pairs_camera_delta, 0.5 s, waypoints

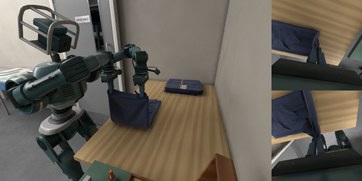R -150 2 872, 6 91 42, -38 41 -83, 5. L 37 21 799, 6 91 42, -37 41 -83, 4. Base. Camera 1402, -6 -91 -40

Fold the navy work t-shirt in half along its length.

R: position x=+11 y=-37 z=+20 rotation rx=-0.5 ry=+0.1 rz=+0.0 grip=+2 | L: position x=+12 y=-37 z=+18 rotation rx=-0.3 ry=-0.1 rz=+0.4 grip=-4 | base forward=+0 left=+0 turn_left=+0.0
